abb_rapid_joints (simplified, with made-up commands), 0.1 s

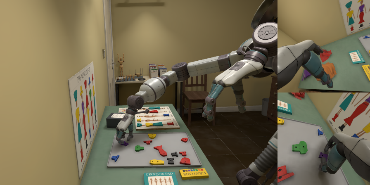R joints 99 34 -96 74 87 -34 -10, 865 -93 22, 2 2 -100, 67 74 3, 16, tips 24 32 134, 26 83 135, 9 55 93. L joints 104 94 -60 141 70 -86 66, 498 416 402, 2 1 -100, -94 -35 -3, 119, tips 22 14 152, 30 -130 154, 6 -130 154. Torso joints 460. Base. Camera 783 1053 645, -1 -96 -26, -100 1 -2
T_ROB_R: MoveAbsJ [98.7,34.4,-95.7,74.2,87.0,-33.5,-9.9], v10, fine, tool0;
T_ROB_R: g_MoveTo 16.2;
T_ROB_R: Set_thumb [24.3,32.2,133.6];
T_ROB_R: Set_index [25.6,83.2,134.9];
T_ROB_R: Set_middle [8.6,54.5,93.1];
T_ROB_L: MoveAbsJ [104.4,94.3,-59.6,140.6,70.5,-86.4,65.9], v10, fine, tool0;
T_ROB_L: g_MoveTo 119.0;
T_ROB_L: Set_thumb [21.6,13.6,151.9];
T_ROB_L: Set_index [29.9,-129.7,153.6];
T_ROB_L: Set_middle [5.8,-130.2,154.5];
Set_torso [460.1];
Set_base [0.0,0.0,0.0];

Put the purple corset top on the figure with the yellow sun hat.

T_ROB_R: MoveAbsJ [98.5,34.2,-95.7,74.1,86.9,-33.5,-10.0], v20, fine, tool0;
T_ROB_R: Set_thumb [24.4,32.0,133.7];
T_ROB_R: Set_index [25.4,83.3,134.9];
T_ROB_R: Set_middle [8.6,54.6,93.2];
T_ROB_L: MoveAbsJ [104.4,94.4,-59.6,140.6,70.5,-86.3,65.8], v10, fine, tool0;
Set_base [-0.1,-0.1,0.0];
